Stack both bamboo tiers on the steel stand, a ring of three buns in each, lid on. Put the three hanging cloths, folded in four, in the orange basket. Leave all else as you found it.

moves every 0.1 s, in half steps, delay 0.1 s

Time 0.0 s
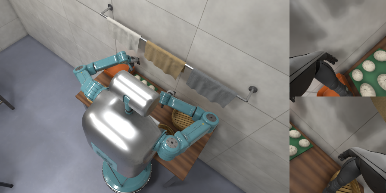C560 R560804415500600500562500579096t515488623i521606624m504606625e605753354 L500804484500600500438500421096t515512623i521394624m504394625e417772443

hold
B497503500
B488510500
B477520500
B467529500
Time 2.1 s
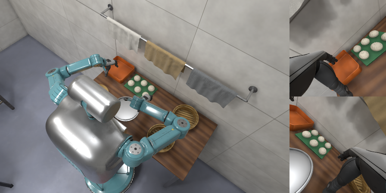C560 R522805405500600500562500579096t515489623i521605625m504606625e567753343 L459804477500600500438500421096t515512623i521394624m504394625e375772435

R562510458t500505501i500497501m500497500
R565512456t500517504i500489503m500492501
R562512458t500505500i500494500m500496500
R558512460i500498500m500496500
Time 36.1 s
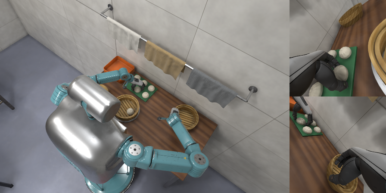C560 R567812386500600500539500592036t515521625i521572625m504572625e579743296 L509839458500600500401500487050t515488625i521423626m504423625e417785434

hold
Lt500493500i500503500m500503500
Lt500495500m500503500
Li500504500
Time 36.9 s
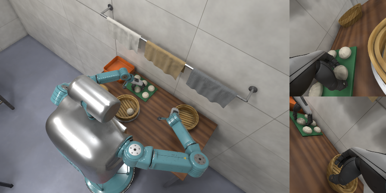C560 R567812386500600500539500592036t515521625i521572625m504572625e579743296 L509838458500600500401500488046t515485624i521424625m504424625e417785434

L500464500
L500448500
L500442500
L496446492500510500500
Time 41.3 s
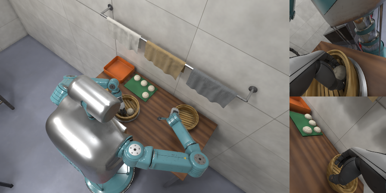C560 R567812386500600500539500592036t515521625i521572625m504572625e579743296 L478835410500600500444500583044t515484624i521424625m504425625e397785434

hold
Lt501496499i501502500
Lt500498500i500501500m500501500
Lt500501500i500499500m500499500
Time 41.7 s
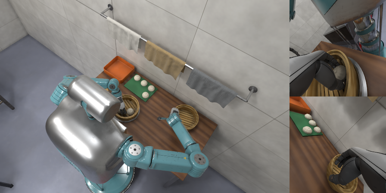C560 R567812386500600500539500592036t515521625i521572625m504572625e579743296 L478835410500600500444500583044t515484624i521424625m504425625e397785434

hold
Lt500502500i500498500m500498500
Lt500503500i500497500m500497500
Lm500497500
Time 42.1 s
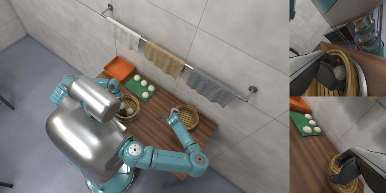C560 R567812386500600500539500592036t515521625i521572625m504572625e579743296 L478835410500600500444500583050t515487624i521421625m504423625e397785434

Li500499500
Li500499500m500498500
Lt500503500i500496500m500494500
Lm500495500
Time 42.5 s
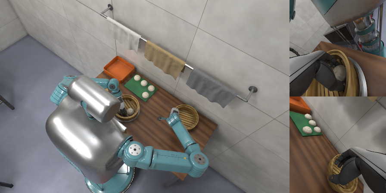C560 R567812386500600500539500592036t515521625i521572625m504572625e579743296 L478835410500600500444500583053t515488624i521420625m504420625e397785434

Lm500496500
hold
hold
L500478500
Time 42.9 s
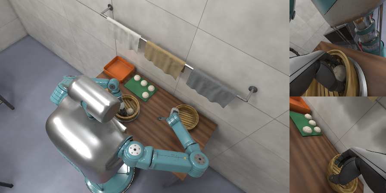C560 R567812386500600500539500592036t515521625i521572625m504572625e579743296 L478835410500600500444500583058t515490624i521417625m504416625e397785434

L500456500i500499500
L502442500502498500500
L506438504502494500500t500501500i500498500m500499500
L527448522500484500500
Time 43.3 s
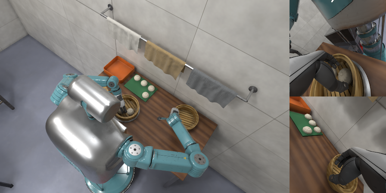C560 R567812386500600500539500592036t515521625i521572625m504572625e579743296 L479824410500600501442500582059t515490624i521416625m504416625e397782437

L548462539500476500500t500502500m500498500
L555480543500470500500
L550492537500470498500i500499500
L544500533500470498500
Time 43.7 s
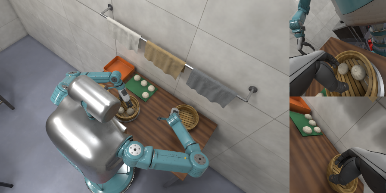C560 R567812386500600500539500592036t515521625i521572625m504572625e579743296 L489819418500600500427500569062t515492624i521415625m504414625e403781438

L542502533500468500500t500501500i500499500m500499500
L540504532500468500500
L540504530500470500500t500501500i500499500
L538504528500470500500
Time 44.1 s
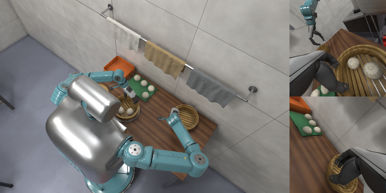C560 R567812386500600500539500592036t515521625i521572625m504572625e579743296 L498820425500600500414500551064t515493624i521414625m504413625e408782438

L536504528502470498500t500501500i500499500m500499500
L536504528502470498500
L538506528500468500500t500501500i500499500
L538506530500468500500
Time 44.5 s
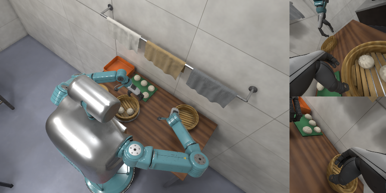C560 R567812386500600500539500592036t515521625i521572625m504572625e579743296 L506821431500600500404500530065t515493624i521413625m504413625e413783437

L538508530502470500500t500501500i500499500m500499500
L540508530502470500500
L544510533500470498500t500502500i500498500m500499500
L550520539500472498500m500499500
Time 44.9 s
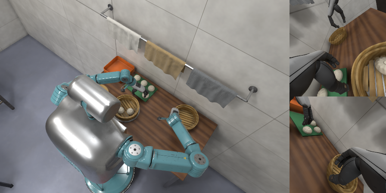C560 R567812386500600500539500592036t515521625i521572625m504572625e579743296 L516823439500600500400500505068t515495624i521412625m504412625e420784435

L555532543502474500500m500499500
L548540535502476500500
L534546526500480500500
L517542513500488500500
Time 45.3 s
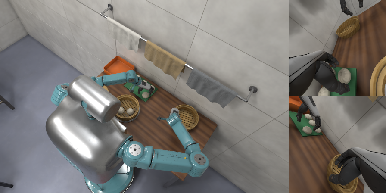C560 R567812386500600500539500592036t515521625i521572625m504572625e579743296 L524831445500600499400500490069t515495624i521411625m504411625e429785431

L504534504
L500520500
hold
hold
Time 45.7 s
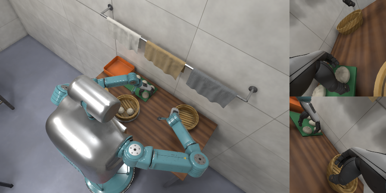C560 R567812386500600500539500592036t515521625i521572625m504572625e579743296 L525835446500600500401500488069t515495624i521411625m504411625e430786430

hold
L500512500t500499500i500501500
L500522500
L500518500
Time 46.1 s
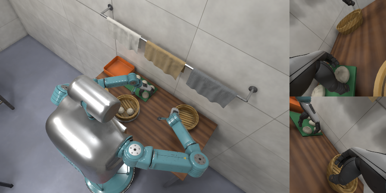C560 R567812386500600500539500592036t515521625i521572625m504572625e579743296 L525838446500600500401500488069t515495624i521411625m504411625e431787429

hold
hold
hold
Lt500495500i500506500m500505500
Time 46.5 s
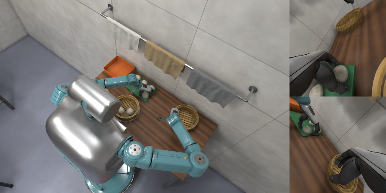C560 R567812386500600500539500592036t515521625i521572625m504572625e579743296 L525838446500600500401500488068t515495624i521412625m504411625e431787429

hold
Lt500495500i500506500m500505500
Lt500496500i500506500m500505500
Lt500496500i500505500m500505500
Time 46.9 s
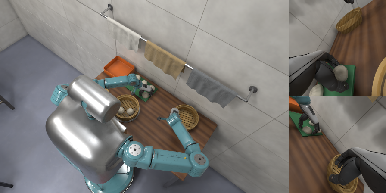C560 R567812386500600500539500592036t515521625i521572625m504572625e579743296 L525838446500600500401500488056t515489624i521419625m504417625e431787429

Lt500496500i500505500m500505500
Lt500496500i500505500m500505500
Lt500501500i500499500m500505500
Li500499500m500505500
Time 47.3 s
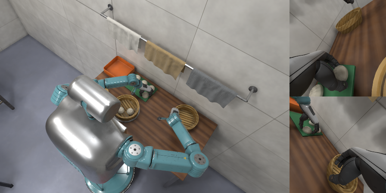C560 R567812386500600500539500592036t515521625i521572625m504572625e579743296 L525838446500600500401500488050t515488625i521423625m504423625e431787429

Lt500498500i500501500m500499500
Lt500492500i500504500m500499500
Lm500499500
Li500504500m500502500
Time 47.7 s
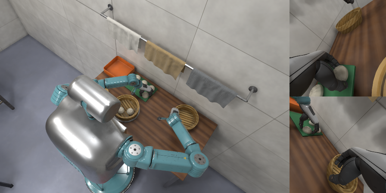C560 R567812386500600500539500592036t515521625i521572625m504572625e579743296 L525838446500600500401500488048t515486625i521423625m504422625e431787429

Lm500503499
hold
hold
L500484500
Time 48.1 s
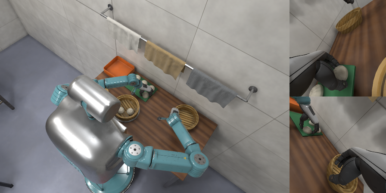C560 R567812386500600500539500592036t515521625i521572625m504572625e579743296 L525838446500600500401500488047t515486625i521424626m504424625e431787429

L500464500
L500448500
L498440498
L488438493500508500500t501494499i500505499m500503500
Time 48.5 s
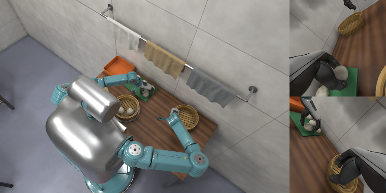C560 R567812386500600500539500592036t515521625i521572625m504572625e579743296 L524829445500600500401500488046t515485625i521424626m504424625e430785431

L475440485500516500500
L460452476500522500500
L452464469500522500500
L448482467500522500500
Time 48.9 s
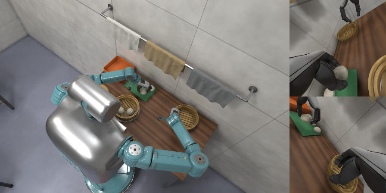C560 R567812386500600500539500592036t515521625i521572625m504572625e579743296 L517818441500600501400500502045t515485624i521425625m504425625e423783435

L446494467498524500500
L442500465498524500500
L440500464500524502500
L440502462500524502500
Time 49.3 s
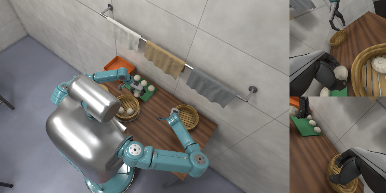C560 R567812386500600500539500592036t515521625i521572625m504572625e579743296 L503817433500600501402500521044t515485624i521425625m504425625e412783437

L442502463498524500500
L444504465498522500500
L450512469498520502500
L462532476500516502500
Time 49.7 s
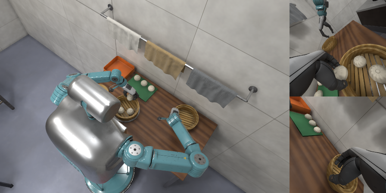C560 R567812386500600500539500592036t515521625i521572625m504572625e579743296 L493818426500600500406500535044t515484624i521425625m504425625e401783436

L475550485500510500500
L488556493
L496554498
L500544500
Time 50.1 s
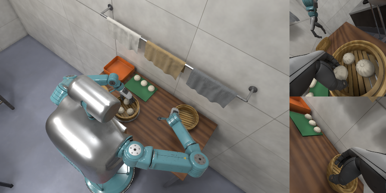C560 R567812386500600500539500592036t515521625i521572625m504572625e579743296 L489831424500600500408500539044t515484624i521425625m504425625e397786433

L500534500
L500518500
hold
hold
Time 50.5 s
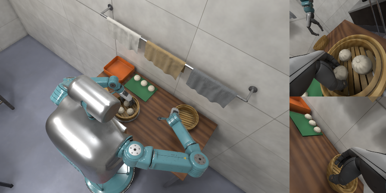C560 R567812386500600500539500592036t515521625i521572625m504572625e579743296 L489834424500600500408500539044t515484624i521425625m504425625e397787432

L502500500
L502502500
L500504500
L500504500
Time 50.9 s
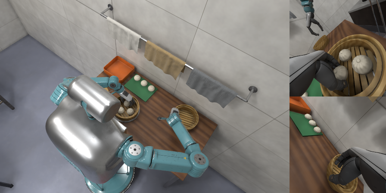C560 R567812386500600500539500592036t515521625i521572625m504572625e579743296 L490834424500600500408500539044t515484624i521425625m504425625e397787432

L500506500
hold
hold
hold
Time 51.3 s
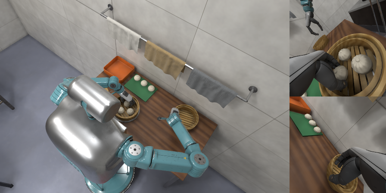C560 R567812386500600500539500592036t515521625i521572625m504572625e579743296 L490835424500600500408500539044t515484624i521425625m504425625e397787432

Lt500498500i500502500m500501500
Lt500501500i500500501m500501500
Li500499500m500499500
Lt500502500i500498500m500498500
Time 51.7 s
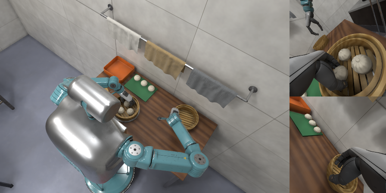C560 R567812386500600500539500592036t515521625i521572625m504572625e579743296 L490835424500600500408500539046t515486624i521424625m504425625e397787432

Lt500502500i500497499m500497500
Lt500502500m500497500
hold
Lt500499500i500498500m500498500
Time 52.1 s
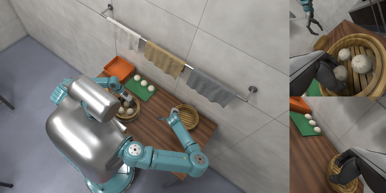C560 R567812386500600500539500592036t515521625i521572625m504572625e579743296 L490835424500600500408500539051t515488624i521422625m504422625e397787432

Lt500503500i500495501m500495500
Lm500495500
hold
hold
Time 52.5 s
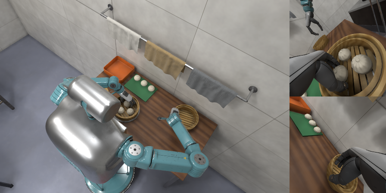C560 R567812386500600500539500592036t515521625i521572625m504572625e579743296 L490835424500600500408500539058t515490624i521417626m504417625e397787432

hold
hold
L500484500
L500466500
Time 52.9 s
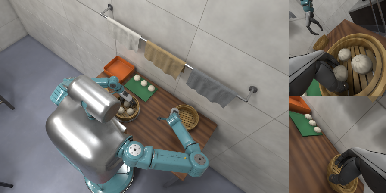C560 R567812386500600500539500592036t515521625i521572625m504572625e579743296 L490833424500600500408500539058t515490624i521417626m504416625e397787432

L500452500i500499500
L500444500t500499500i500500499
L502444500500506500500
L506450500500512500500t500497500i500502500m500502500
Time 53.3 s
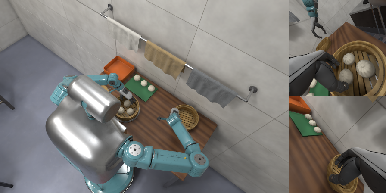C560 R567812386500600500539500592036t515521625i521572625m504572625e579743296 L490823424501600500409500541058t515490624i521417625m504416625e398784435

L516458499500518502500t500496500i500502500
L528462498500522502500t500498500i500503500
L538468500500524500500t500497500
L542474499498522500500t500495500i500503500m500502500
